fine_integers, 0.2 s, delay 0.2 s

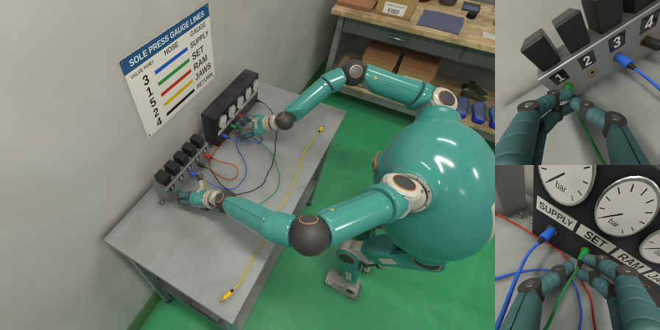R 726 107 47, 83 12 -54, 41 -79 45, 6, tips 0 -14 146, 12 15 146, -12 4 144. L 692 499 48, 84 2 -54, -27 -85 -45, 0, tips 0 -2 142, 12 -14 146, -12 -11 147. Base. Camera 182 844 945, 35 -51 -78, -82 -57 1
72640,10744,4678,24319,9071,13783,623,0,-1383,14619,1151,1463,14630,-1152,437,14391,69245,49892,4841,-24492,6726,-13255,0,0,-211,14164,1152,-1439,14626,-1151,-1071,14736,0,0,0

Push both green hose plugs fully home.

72652,10903,4641,24329,9084,13789,2906,0,-2221,14540,1151,2063,14630,-1152,2673,14711,69250,49907,4848,-24513,6721,-13247,3670,0,3163,14540,1152,-2039,14626,-1152,-2306,14624,-6,-1,1
